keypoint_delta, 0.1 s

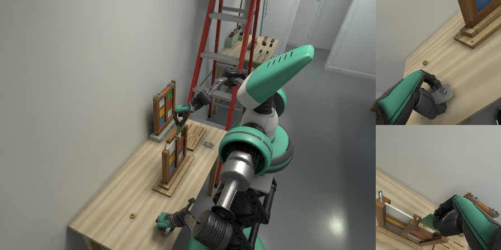R -2 807 1022, -8 100 -5, -90 -5 44, 0, tips 15 39 124, 24 53 126, 6 54 125, -10 42 56, -22 41 51. L -44 1144 622, 0 100 0, 90 0 -44, 32, tips 15 -22 124, 23 -68 125, 6 -69 124, -10 -43 56, -22 -41 51. Base. Camera 1158, 3 62 78, 100 -5 0

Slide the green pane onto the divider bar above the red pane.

R498503495502500507502499507t502519493i497490496m500491495r500500500l500500500 L500501500487500506513501493t502480495i499510497m499508497r500500500l501501501 B500500500
